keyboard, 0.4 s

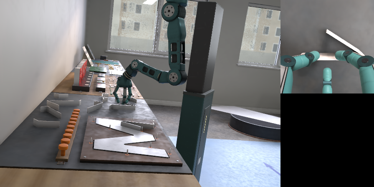R -69 372 1630, 0 100 0, 95 0 -31, 36, tips 0 -27 152, 23 13 152, -22 13 152. Base. Camera 422, 2 19 98, 99 -11 0

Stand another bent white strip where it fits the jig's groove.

> d1 f11 s1 e1 x10 thumb 0 6 0 index -4 -2 0 middle 4 -2 0
